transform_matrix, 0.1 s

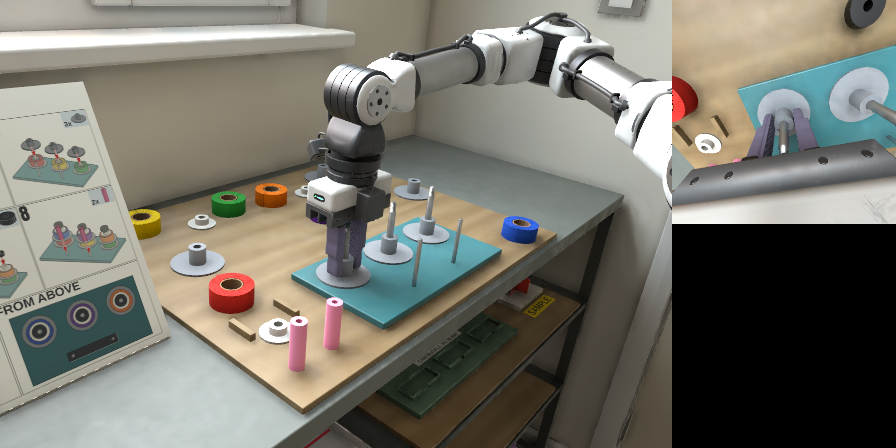R 611 148 41, 0 0 -100, -3 -100 0, 27. Base. Camera 185 676 404, 59 -70 -41, -74 -67 7
matrix: 1.000 -0.032 0.001 0.611 -0.032 -0.999 -0.003 0.148 0.001 0.003 -1.000 0.041; gripper: 0.027
base: 0.000 0.000 0.000

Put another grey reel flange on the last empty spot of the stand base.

matrix: 1.000 -0.030 0.000 0.611 -0.030 -1.000 -0.003 0.148 0.000 0.003 -1.000 0.041; gripper: 0.040
